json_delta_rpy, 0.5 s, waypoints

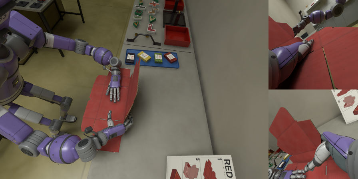R 672 -118 889, -2 95 -33, 100 1 -3, 89, tips 15 -5 124, 21 97 126, 4 99 125, -12 100 122. L 587 85 726, 5 -39 -92, -17 90 -39, 32, tips 55 -104 74, 27 -145 93, 5 -156 97, -18 -147 93. Base. Camera 739 -380 1528, -2 55 -83, 99 12 6

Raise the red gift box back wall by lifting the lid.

{"right": {"position": {"x": -44.4, "y": -12.2, "z": -14.3}, "rotation": {"roll": -9.6, "pitch": -16.1, "yaw": 13.6}, "grip": 0.91, "thumb": {"thumb_x": 0.1, "thumb_y": -0.1, "thumb_z": 0.0}, "index": {"index_x": 0.5, "index_y": -4.1, "index_z": 0.8}, "ring": {"ring_x": 0.0, "ring_y": 0.5, "ring_z": 0.0}}, "left": {"position": {"x": -0.7, "y": 1.0, "z": -7.0}, "rotation": {"roll": 2.1, "pitch": 1.0, "yaw": 0.1}, "grip": 0.17, "thumb": {"thumb_x": 0.0, "thumb_y": 0.2, "thumb_z": 0.3}, "index": {"index_x": -0.2, "index_y": 4.6, "index_z": 7.0}, "middle": {"middle_x": -1.1, "middle_y": 6.4, "middle_z": 8.5}, "ring": {"ring_x": -1.0, "ring_y": 8.6, "ring_z": 10.0}}, "base": {"forward": 0.3, "left": 0.0, "turn_left": 0.0}}
